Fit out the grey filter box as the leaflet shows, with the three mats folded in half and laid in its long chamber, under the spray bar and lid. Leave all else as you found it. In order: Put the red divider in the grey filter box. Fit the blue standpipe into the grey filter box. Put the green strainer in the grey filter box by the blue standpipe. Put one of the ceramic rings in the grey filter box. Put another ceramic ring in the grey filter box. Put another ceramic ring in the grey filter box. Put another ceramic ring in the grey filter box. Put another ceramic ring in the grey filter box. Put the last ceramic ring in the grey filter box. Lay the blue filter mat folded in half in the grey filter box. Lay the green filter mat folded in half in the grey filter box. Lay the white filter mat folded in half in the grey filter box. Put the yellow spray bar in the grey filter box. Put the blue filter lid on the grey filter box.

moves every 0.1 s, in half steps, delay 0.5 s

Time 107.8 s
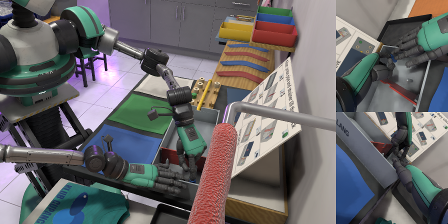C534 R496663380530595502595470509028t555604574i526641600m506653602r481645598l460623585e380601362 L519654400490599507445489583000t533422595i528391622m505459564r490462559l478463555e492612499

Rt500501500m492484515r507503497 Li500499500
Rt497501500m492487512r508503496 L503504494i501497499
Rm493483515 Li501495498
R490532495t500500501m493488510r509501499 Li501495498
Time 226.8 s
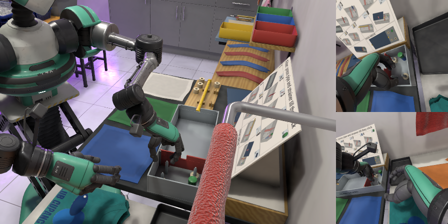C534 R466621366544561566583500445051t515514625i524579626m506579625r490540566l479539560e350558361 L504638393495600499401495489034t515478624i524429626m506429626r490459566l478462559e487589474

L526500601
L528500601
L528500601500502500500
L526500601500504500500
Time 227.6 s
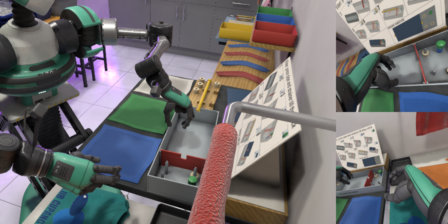C534 R467621366544561566583500445051t515514625i524579626m506579625r490540566l479539560e350558361 L515635432496600499400496492034t515478624i524429626m506429626r490459566l478461559e497589513

L528500601500502500500
L528500601500504500500
L526498599
L526500601500502500500
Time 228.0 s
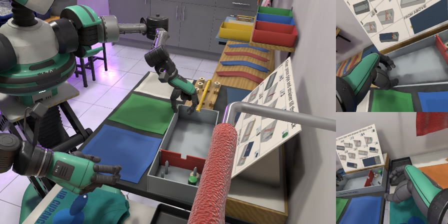C534 R467621366544561566583499445051t515514625i524579626m506579625r490540566l479539560e350558361 L521635455496600500400496494034t515478624i524429626m506429626r490459566l478461559e491588540

L526500601500502500500
L526500601500502500500e434500560
L526498599500502500500
L526500601500502500500
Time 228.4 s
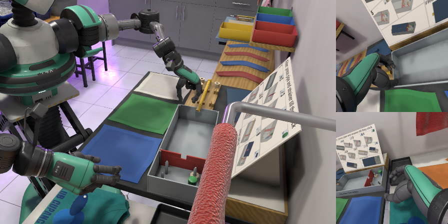C534 R467621366544561566583500445051t515514625i524579626m506579625r490540566l479539560e350558361 L526636474496600500400496496034t515478624i524429626m506429626r490459566l478461559e482587554

L528500601
L526502601500502500500
L526504599500504500500
L525516597e452502521
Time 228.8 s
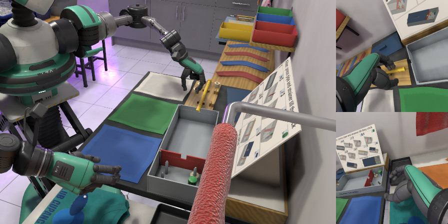C534 R467621366544561566583500445051t515514625i524579626m506579625r490540566l479539560e350558361 L531636494496600500400496498034t515478624i524429626m506429626r490459566l478461559e469586568

L521530591e460506516
L517550574
L513562556
L507564531
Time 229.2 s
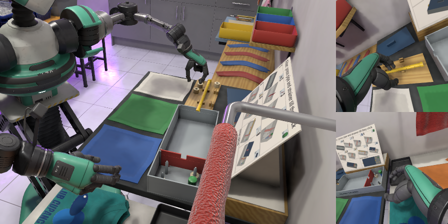C534 R467621366544561566583500445051t515514625i524579626m506579625r490540566l479539560e350558361 L536636515496600499400496500034t515478624i524429626m506429626r490459566l478461559e456585576

L503552512
L500530502
hold
hold
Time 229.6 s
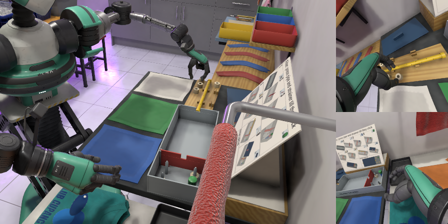C534 R467620366544561566583499445051t515514625i524579626m506579625r490540566l479539560e350558361 L541643532496600499400496501034t515478624i524429626m506429626r490459566l478461559e448586580

hold
L500500500
hold
L500504500
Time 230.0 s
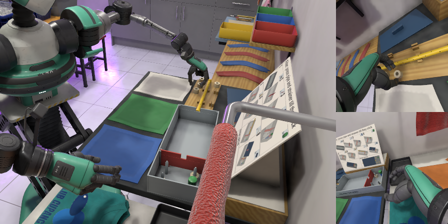C534 R467621366544561566583500445051t515514625i524579626m506579625r490540566l479539560e350558361 L541652534496600500400496501034t515478624i524429626m506429626r490459566l478461559e448585580

L500508498
L500512498
L500512500
L500512500
L500512500
L500512500
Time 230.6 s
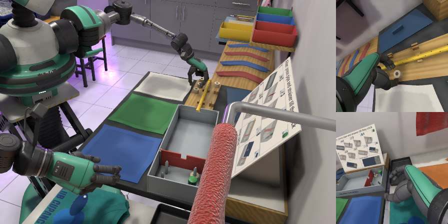C534 R467621366544561566583500445051t515514625i524579626m506579625r490540566l479539560e350558361 L541653535496600500400496501034t515478624i524429626m506429626r490459566l478461559e448585580

L500512500
L500512500
L500512500
L500510502
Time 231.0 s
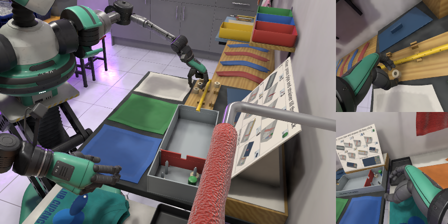C534 R467621366544561566583500445051t515514625i524579626m506579625r490540566l479539560e350558361 L541656534496600500400496501034t515478624i524429626m506429626r490459566l478461559e449585579

L500508500
hold
L498500500
hold
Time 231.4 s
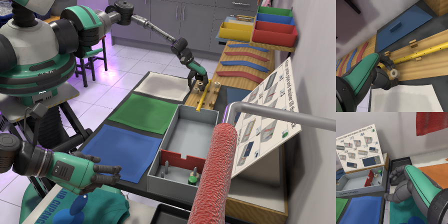C534 R467621366544561566583500445051t515514625i524579626m506579625r490540566l479539560e350558361 L541658534496600500400496501034t515478624i524429626m506429626r490459566l478461559e450585579

Lt500499500i500503500m500502500
Lt500495500i500507500m500506500
hold
Lt500495500i500507499m500506499
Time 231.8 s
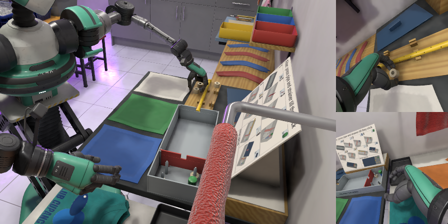C534 R467621366544561566583500445051t515514625i524579626m506579625r490540566l479539560e350558361 L541660534496600500400496501034t515478624i524429626m506429626r490459566l478461559e450585579

Lt500496500i500507499m500506499
Lt500501500i500504500m500506500
Lt501494498i499502499m500502499
Lt501486496i499503498m500503497r500500497l500500498
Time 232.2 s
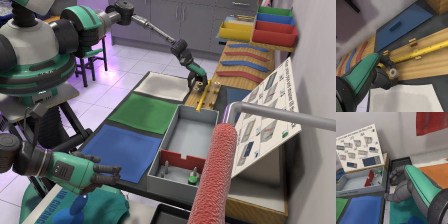C534 R467621366544561566583500445051t515514625i524579626m506579625r490540566l479539560e350558361 L541660534496600500400496501025t515474624i524434626m506433626r490459566l478461559e450585579

Lt502480494i498506497m500506496l501500497
Lr500500497
Lt501485496i499508498m499508497r500500497l501499497
hold
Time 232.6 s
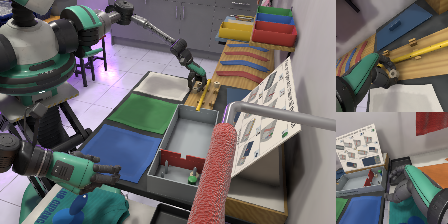C534 R467621366544561566583500445051t515514625i524579626m506579625r490540566l479539560e350558361 L541660534496600500400496501021t515475625i524438626m506437626r490459566l478461559e450585579

Lr500500497l500499498
Lr500500497l500500498
hold
Lr500499497l500499498
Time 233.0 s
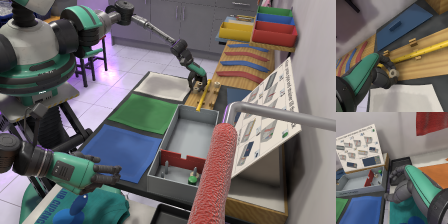C534 R467621366544561566583500445051t515514625i524579626m506579625r490540566l479539560e350558361 L541660534496600500400496501019t515471624i523437625m507436625r490459563l479461556e450585579

hold
hold
L500478500e496506502
L500452500r500499499l500499499e487504505
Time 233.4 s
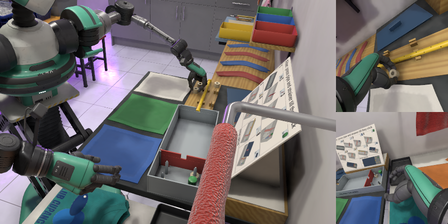C534 R467621366544561566583500445051t515514625i524579626m506579625r490540566l479539560e350558361 L541660534496600500400496501019t515471624i524438625m506436625r490459559l479460553e450585579

L500422500e483500506
L498406498e483498506
L496408481500502500500
L490428463500506500500
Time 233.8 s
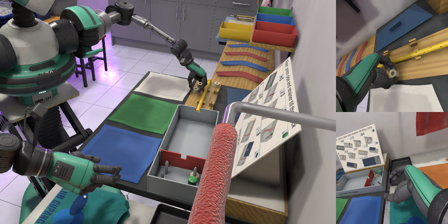C534 R467621366544561566583500445051t515514625i524579626m506579625r490540566l479539560e350558361 L541658534496600500400496501019t515471624i524438625m506436625r490458557l478459552e450586579

L483458432500510500500
L477482411500512500500
L474496397500514500500
L472498395500514500500
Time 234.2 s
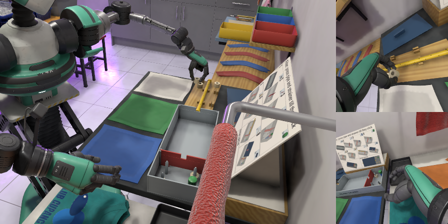C534 R467621366544561566583500445051t515514625i524579626m506579625r490540566l479539560e350558361 L541641533496600500400496501019t515471624i524438625m506436625r490458556l478458551e447586580

L470498395500516502500e553508473
L470498395500516502500
L472498393500516500500
L472500395500514500500
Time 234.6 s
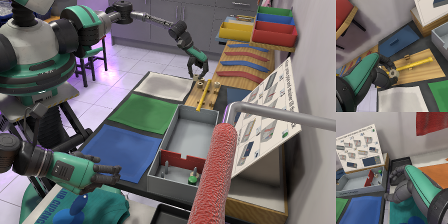C534 R467621366544561566583500445051t515514625i524579626m506579625r490540566l479539560e350558361 L537636517497600500400497509019t515471624i524438625m506436625r490458556l478458551e452585578

L470500393498514500500
L470498395498514500500
L470498395500516500500
L472498395500516500500
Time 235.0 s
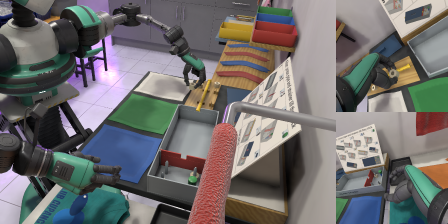C534 R467621366544561566583500445051t515514625i524579626m506579625r490540566l479539560e350558361 L532635498496600501402496518019t515471624i524438625m506436625r490458556l478458551e460586574

L472498395500514500500
L470498395498514500500
L470498395498514500500e550500419
L472498395500514500500e547496412
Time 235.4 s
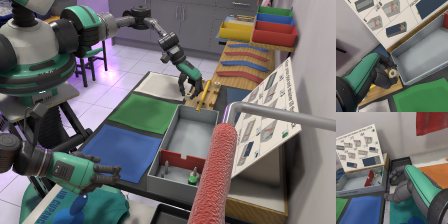C534 R467621366544561566583500445051t515514625i524579626m506579625r490540566l479539560e350558361 L525635473496600501405496530019t515471624i524438625m506436625r490458556l478458551e476587562

L472498395500514500500
L470500395500516500500
L470498395498516500500
L470498395498514500500
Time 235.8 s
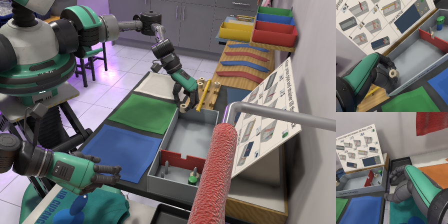C534 R467621366544561566583500445051t515514625i524579626m506579625r490540566l479539560e350558361 L519635452496600501408496539019t515471624i524438625m506436625r490458556l478458551e487588546

L470498395498514500500
L472500397498514500500e507496406
L475514409498512500500
L481530424500510498500
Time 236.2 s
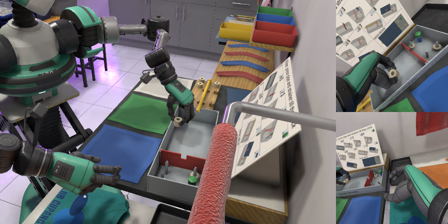C534 R467621366544561566583500445051t515514625i524579626m506579625r490540566l479539560e350558361 L514635432496600502412496548019t515471624i524438625m506436625r490458556l478458551e494588532

L489542451
L495542473498504500500
L499528492
L500510500498500500500
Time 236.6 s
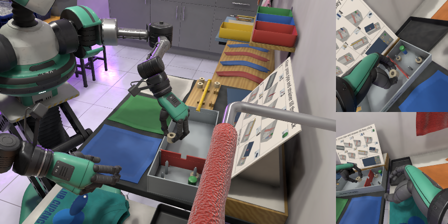C534 R467621366544561566583500445051t515514625i524579626m506579625r490540566l479539560e350558361 L508636409496600502418496557019t515471624i524438625m506436625r490458556l478458551e497588508

hold
hold
L500500500
L500504500
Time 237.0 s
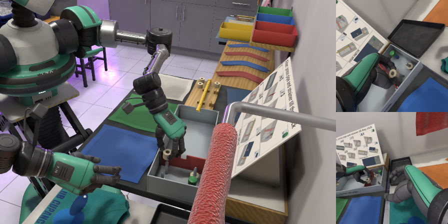C534 R467621366544561566583500445051t515514625i524579626m506579625r490540566l479539560e350558361 L506644402496600502420496560019t515471624i524438625m506436625r490458556l478458551e496592501

L500508500
L500512500
L500512500
L500512500
L500510500
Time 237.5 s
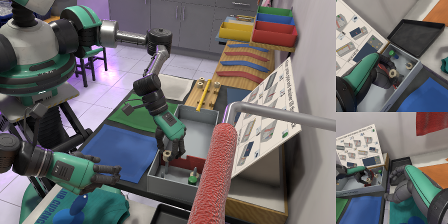C534 R467621366544561566583500445051t515514625i524579626m506579625r490540566l479539560e350558361 L506644402496600501420496559019t515471624i524438625m506436625r490458556l478458551e496592501

L500510500
L500510500i498508498m500507498r499499500
L498512500
L498508500
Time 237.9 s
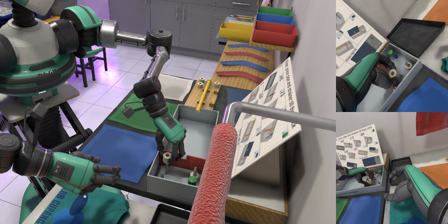C534 R467621366544561566583500445051t515514625i524579626m506579625r490540566l479539560e350558361 L506647402496600501420496559019t515471624i524438625m506436625r490458556l478458551e496593501

hold
hold
L502498500t501490497i499506498m500505498
Lt500498500i500501500m500501500
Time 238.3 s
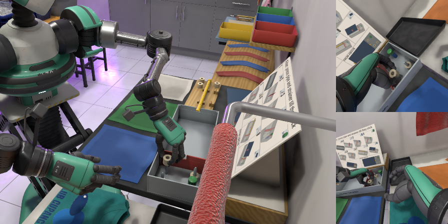C534 R467621366544561566583500445051t515514625i524579626m506579625r490540566l479539560e350558361 L506649402496600502420496559019t515471624i524438625m506436625r490457556l478458551e496594501

Lt500501500i500499500m500499500
Lt500501500i500498500m500498500
L500496500t500501500i500498500m500498500
L500490500t500502500i500497500m500498500
L500478500i500498500m500498500
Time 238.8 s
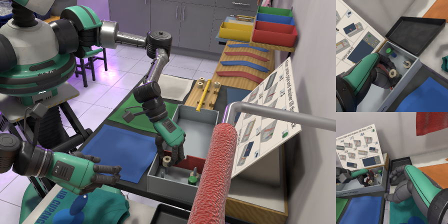C534 R467621366544561566583500445051t515514625i524579626m506579625r490540566l479539560e350558361 L506650402496600502420496559019t515471624i523438625m506436625r489457556l478458551e496595501

L500470500t500501500i500497500r500502503l500502503
L500476500t501500500r500501503l500501503
Lr500502507l501502505
Ll501500503
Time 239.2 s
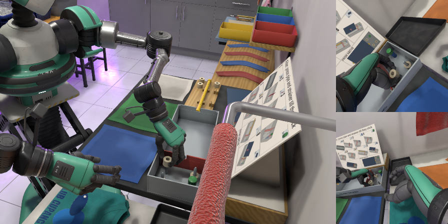C534 R467621366544561566583500445051t515514625i524579626m506579625r490540566l479539560e350558361 L506650402496600501420496559024t514473624i524435626m506434626r489457556l478458551e496595501

Lr500500503l500500503
L500496500t500503501i500497500m500497500r500500502l500500502e500490498
L500480504r500500502
L501462510500498500500t500502500l501500501
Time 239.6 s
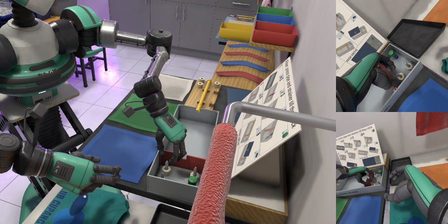C534 R467621366544561566583500445051t515514625i524579626m506579625r490540566l479539560e350558361 L507645401496600501420496559028t514475624i524432626m506432626r490458559l478459553e496593501

L507456529500494498500r500500501l501500501
L515458550500490496500
L521472574500488496500
L525488593500484496500l500501501
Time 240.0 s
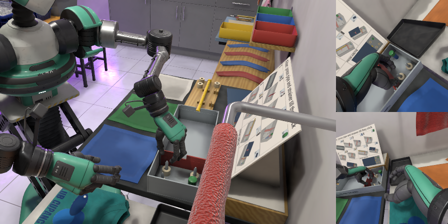C534 R467621366544561566583500445051t515514625i524579626m506579625r490540566l479539560e350558361 L507644401496600501420496559031t515476625i524430626m506430626r490459564l478460557e496591501

L526498603500482496500
L528500603500482496500e489494591
L528500601498482496500e483492593
L528500601498482496500
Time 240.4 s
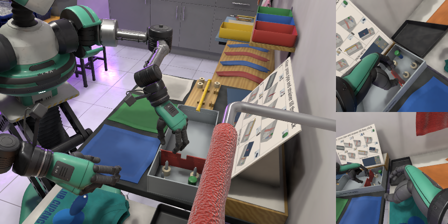C534 R467621366544561566583500445051t515514625i524579626m506579625r490540566l479539560e350558361 L509636408498600501417498555033t515477624i524429626m506429626r490459566l479460558e497589509

L526500603500482496500
L526500603500482496500
L528500601500482496500
L528500601501482494500
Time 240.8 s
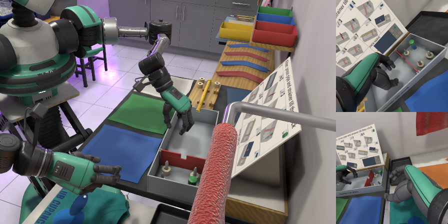C534 R467621366544561566583500445051t515514625i524579626m506579625r490540566l479539560e350558361 L514635429501600500411501545033t515477624i524429626m506429626r490459566l478461559e495588528

L528500601501482494500
L526500603500482496500
L528500603500482496500
L528500601498482496500
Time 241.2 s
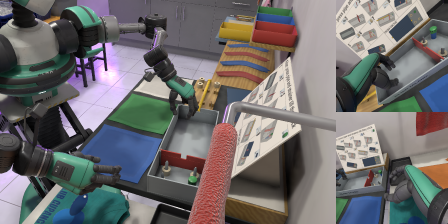C534 R467621366544561566584500445051t515514625i524579626m506579625r490540566l479539560e350558361 L519635447504600500406504534033t515477624i524429626m506429626r490459566l478461559e490588542

L528500601499480494500
L526500601501480494500
L526500601500482496500e437498546
L528498601500482496500
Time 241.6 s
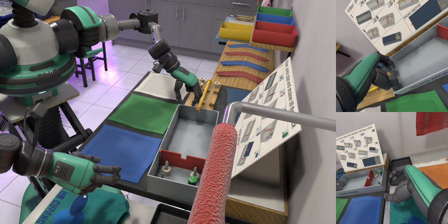C534 R467621366544561566584500445051t515514625i524579626m506579625r490540566l479539560e350558361 L526635471508600500402508521033t515477624i524429626m506429626r490459566l478461559e476587561

L528500603498482496500
L528502603499482494500
L528500601499482494500
L526500601501482494500e452500519
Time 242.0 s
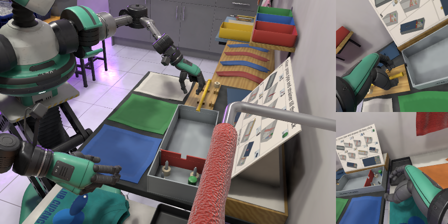C534 R467621366544561566583500445051t515514625i524579626m506579625r490540566l479539560e350558361 L531636489511599501401511509033t515477624i524429626m506429626r490459566l478461559e467586570

L526502601500482496500e456506516
L526506601500482496500
L527516597500486496500
L523528591500492496500
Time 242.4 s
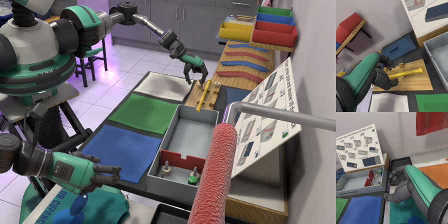C534 R467621366544561566583500445051t515514625i524579626m506579625r490540566l479539560e350558361 L537636513515599501401515495033t515477624i524429626m506429626r490459566l478461559e451585578

L517550576500496498500
L512564558
L507564533
L503552514e506512499
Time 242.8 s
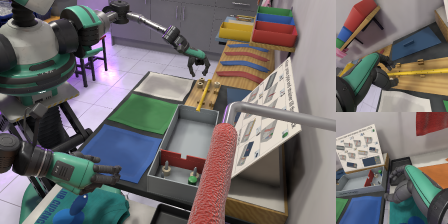C534 R466621366544561566583500445051t515514625i524579626m506579625r490540566l479539560e350558361 L542636531517598503403517484033t515477624i524429626m506429626r490459566l478461559e445585581

L500530502
hold
hold
hold
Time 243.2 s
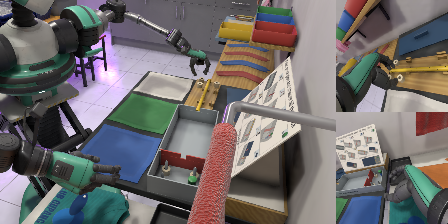C534 R466621366544561566583499445051t515514625i524579626m506579625r490540566l479539560e350558361 L546645547518598504404519480033t515477624i524429626m506429626r490459566l478461559e441585582

L500500500
hold
L500504500
L500508500
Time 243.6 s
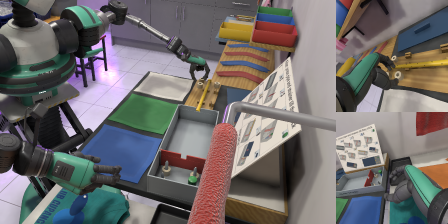C534 R467621366544561566583500445051t515514625i524579626m506579625r490540566l479539560e350558361 L547653549519598504404519480033t515477624i524429626m506429626r490459566l478461559e442586582

L502512500
L502512498
L502510498
L500510500
L500512500
L500512500
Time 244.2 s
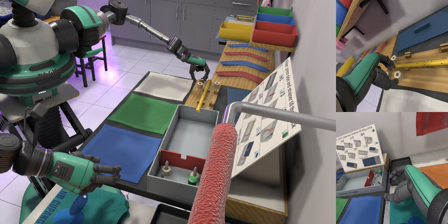C534 R467621366544561566583500445051t515514625i524579626m506579625r490540566l479539560e350558361 L547654548519598504404519480033t515477624i524429626m506429626r490459566l478461559e442586581

L500512500
L500512500
L500512500
L500508500
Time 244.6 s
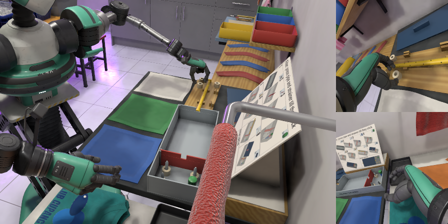C534 R467621366544561566583500445051t515514625i524579626m506579625r490540566l479539560e350558361 L547656548519598504404519480033t515477624i524429626m506429626r490459566l478461559e443587581

L500504500
hold
hold
Lt500499500i500503500m500503500
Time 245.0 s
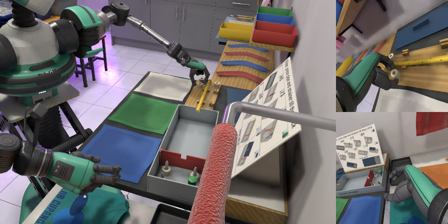C534 R467621366544561566583500445051t515514625i524579626m506579625r490540566l479539560e350558361 L547659548519598504404519480033t515477624i524429626m506429626r490459566l478461559e444587581

Lt500495500i500506500m500506500
Li500506500
Lt500496500i500506500m500506500
Lt500496500i500506500m500506500
Lt500501500i500501499m500506499
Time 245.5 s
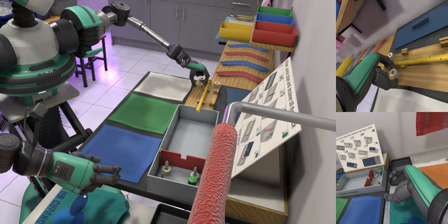C534 R467621366544561566583500445051t515514625i524579626m506579625r490540566l479539560e350558361 L547660548519598504404519480033t515477624i524429626m506429626r490459566l478461559e445587581

Lt500495499i499503499m500502499
Lt501487497i499506498m500504498r500500498l501500498
Lt501485496i499507498m500504497r500500497
Lt501487496l501499497
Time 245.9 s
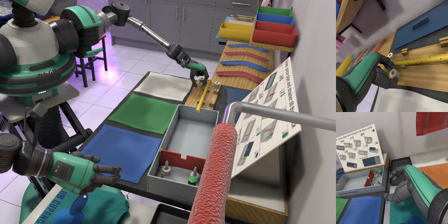C534 R467621366544561566583500445051t515514625i524579626m506579625r490540566l479539560e350558361 L547660548519598504404519480022t515474625i524436626m506437626r490459566l478461559e445587581

Lm500505498r500500497
Lr500500497l501499498
Lt502487497l500500498
Li499507498r500500497l500500498
